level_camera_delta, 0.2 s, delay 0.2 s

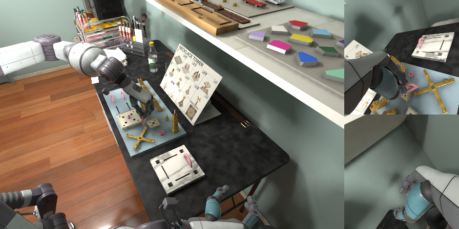R 165 544 235, 51 31 80, 85 0 -53, 45, tips 21 26 153, 30 91 154, 6 91 154. L -150 672 705, 0 100 4, -99 -1 16, 0, tips 21 -47 153, 34 -67 155, 9 -68 154. Base. Camera 1540, -1 70 72, 100 2 0

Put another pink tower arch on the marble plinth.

R500500500500500500499t500500500i500500500m500500500 L563503404501537498501t502483494i498509497m499507497 B500500500
